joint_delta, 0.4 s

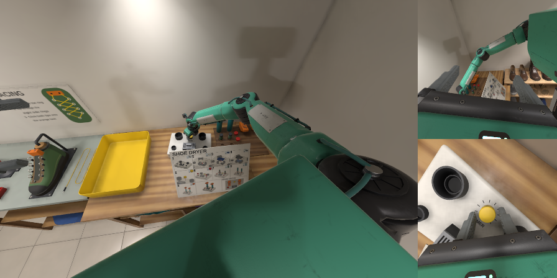R joints 71 20 -117 50 -86 39 12, 743 -206 75, 23 9 -97, 39 -92 0, 45. L joints 33 43 2 122 131 -78 125, 431 204 663, -10 -99 -11, -92 13 -37, 110. Torso joints 853. Base. Head -27 52. Camera 124 -33 856, 54 -28 -79, -46 -89 0

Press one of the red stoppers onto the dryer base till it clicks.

R524521490547485505535506 L500500500501500500500500 B500500500
